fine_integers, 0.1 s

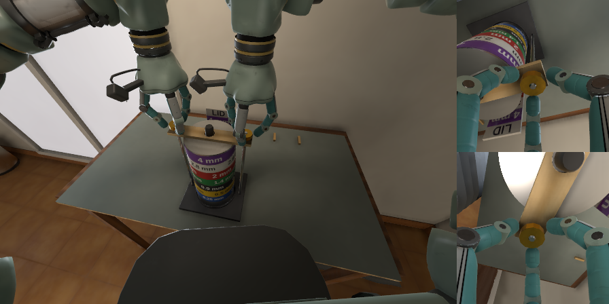R 387 -58 297, 0 0 -100, 92 -40 0, 37, tips 0 -26 147, 23 13 146, -23 13 147. L 430 103 297, 0 0 -100, 6 100 0, 36, tips 0 26 146, 23 -13 147, -23 -13 146. Base. Head -3 47. Camera 106 -4 537, 68 -4 -73, -6 -100 0
38713,-5832,29748,-26244,-17263,-25,3674,0,-2648,14693,2299,1289,14647,-2301,1266,14673,43004,10328,29741,891,31356,21,3608,0,2574,14605,2257,-1332,14651,-2283,-1281,14643,0,0,0,-561,8164

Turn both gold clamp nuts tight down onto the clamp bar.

38745,-5905,29734,-24204,-20014,-9,3652,0,-2645,14697,2279,1278,14722,-2296,1228,14662,43028,10385,29729,-2528,31279,28,3580,0,2584,14604,2264,-1346,14647,-2288,-1295,14638,-2,26,2,-561,8164
